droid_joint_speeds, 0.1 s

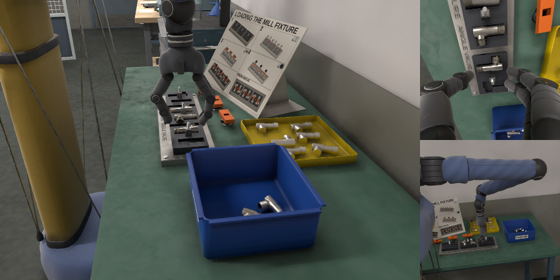R joints 76 74 -112 129 -64 -28 142, 438 -442 87, 3 -5 -100, 100 -3 3, 67, tips 0 -46 177, 15 44 178, -15 44 178. Torso joints 934. Base. Camera 485 -1256 456, 2 88 -47, 100 -2 0

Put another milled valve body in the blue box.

[-0.11, -0.03, -0.02, -0.10, 0.14, -0.05, -0.12, 0.56, 0.000, 0.000, 0.000, 0.000, 0.000, 0.000, 0.000, 0.000, 0.000, -0.001, 0.000, 0.000, 0.00]
